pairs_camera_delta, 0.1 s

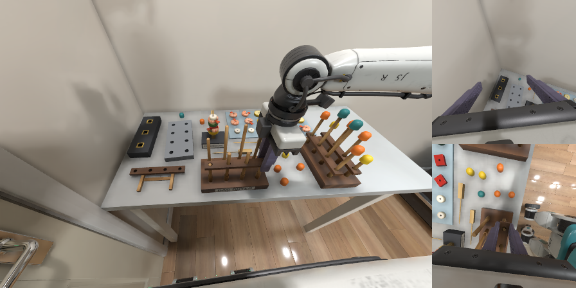R 139 56 425, 0 67 74, 8 74 -67, 25. L -216 -340 281, -30 20 93, 85 -38 36, 128. Camera 460, 0 -68 -74

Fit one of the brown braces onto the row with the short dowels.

R: position x=-1 y=+6 z=+7 rotation rx=+0.0 ry=-0.1 rz=+0.1 grip=-25 | L: position x=+0 y=+0 z=+0
